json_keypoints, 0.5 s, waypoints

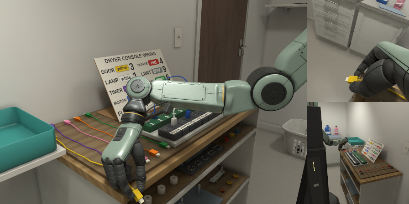R 506 -422 857, 0 32 -95, 100 -2 0, 5, tips 20 39 149, 21 74 151, 8 52 90, -14 48 80. Base. Camera 884 -50 1267, -73 -60 -32, -63 77 0
{"arm": {"points": [505.3, -461.3, 970.5, 493.2, -422.1, 857.0, 517.9, -422.6, 856.9], "thumb": [19.7, 39.2, 149.5], "index": [20.9, 73.8, 151.0], "middle": [8.0, 52.2, 89.9], "ring": [-13.5, 48.3, 79.9]}, "base": [0.0, 0.0, 0.000]}

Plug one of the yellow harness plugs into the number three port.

{"arm": {"points": [505.3, -461.2, 970.5, 495.5, -422.2, 857.0, 515.5, -422.5, 856.9], "thumb": [22.1, 66.9, 138.1], "index": [26.0, 46.2, 139.0], "middle": [8.0, 52.1, 84.0], "ring": [-13.5, 48.4, 73.9]}, "base": [0.0, 0.0, 0.001]}
